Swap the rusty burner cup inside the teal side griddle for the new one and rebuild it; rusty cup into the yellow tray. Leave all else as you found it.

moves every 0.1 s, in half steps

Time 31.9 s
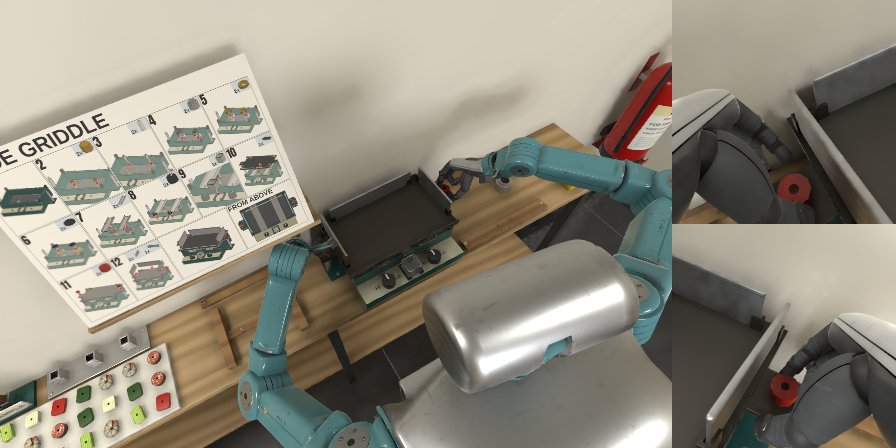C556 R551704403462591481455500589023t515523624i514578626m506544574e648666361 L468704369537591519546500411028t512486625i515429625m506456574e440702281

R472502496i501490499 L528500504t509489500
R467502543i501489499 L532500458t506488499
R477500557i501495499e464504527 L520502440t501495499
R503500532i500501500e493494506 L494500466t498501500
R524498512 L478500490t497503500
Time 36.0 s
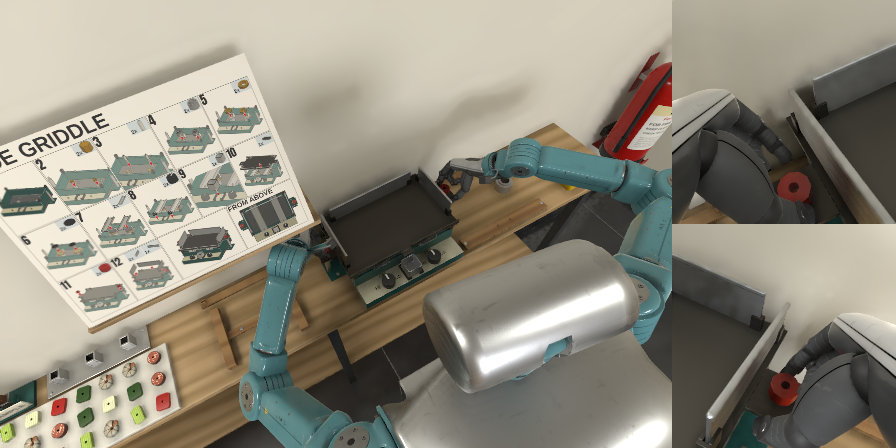C556 R551704403462591482455499589024t515522624i514579626m506544574e648666361 L468704369538591518545499411028t512486625i515429625m506456574e441703282

R470502517i502489499 L530500483t507488500
R468502557i501490499 L531500441t504490499e489514468
R489500549i500498500 L510500449t499498500
R514500519i500502500 L484500480500500500500t497502500
R530500510 L473500491
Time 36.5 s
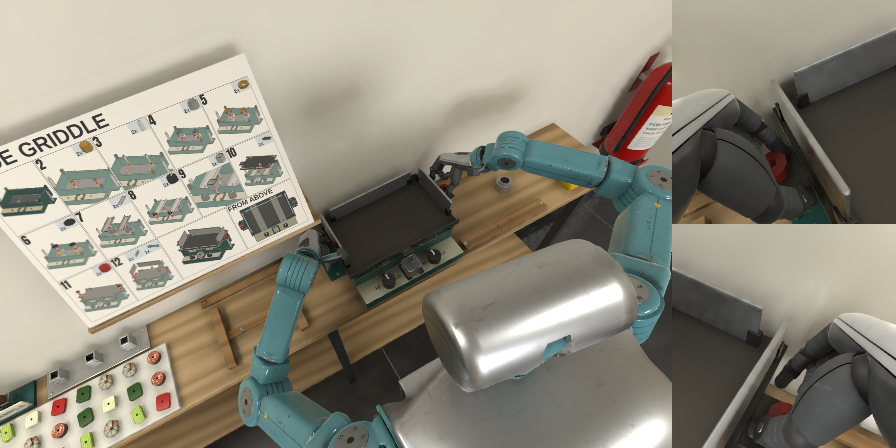C556 R547704410462591480454500589022t518519625i516569625m506544574e642668365 L472704363538590519545500411019t517475624i515425626m506456574e439704278

R531498514t496504500 L469500486
R530498525t494506500i499501501 L470502475i500507500
R528498523t494509499 L475502478i500510500
R530500483t496511499 L472502518i501511499
R531500441t499508499 L469500559i501509499
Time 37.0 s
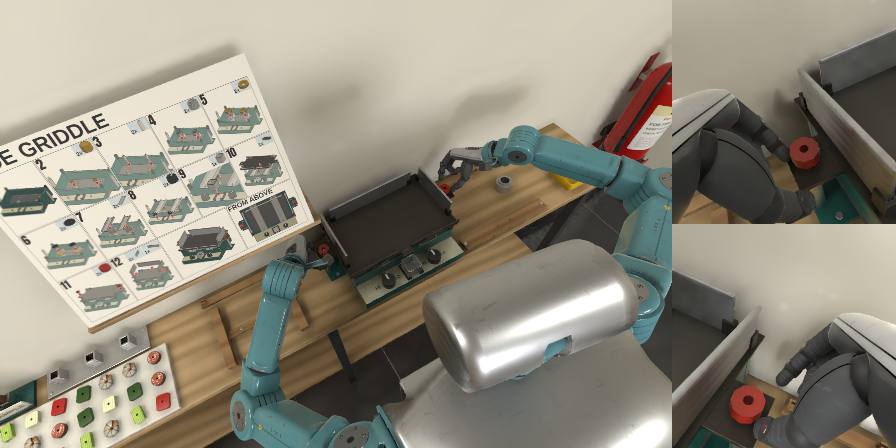C556 R554704413462591481454500589021t513521625i515572626m506543574e647667362 L465704359538591519545500411020t515477625i515427626m506456574e437704274

R512500449t501500500 L490498551i500501499
R486502481t502498500 L516500520i500497500
R471502492t502497500 L527500509
R465502485i501498499 L531502512t505498500
R468502474i502494499 L531502522t508496500
